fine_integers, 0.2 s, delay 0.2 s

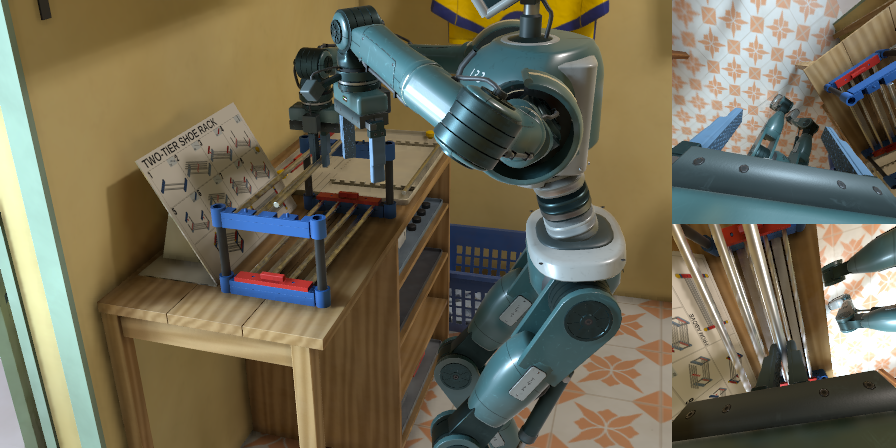R 439 -102 213, -1 -3 -100, -98 22 0, 11. L 300 280 352, -1 0 -100, 48 -88 0, 110. Base. Camera 146 1434 784, 16 -89 -42, -99 -15 -5
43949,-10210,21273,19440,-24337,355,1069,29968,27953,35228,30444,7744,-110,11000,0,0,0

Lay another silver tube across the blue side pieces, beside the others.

44119,-9442,19252,19446,-24366,347,0,29956,27948,35223,30439,7743,-115,11000,0,-1,-1
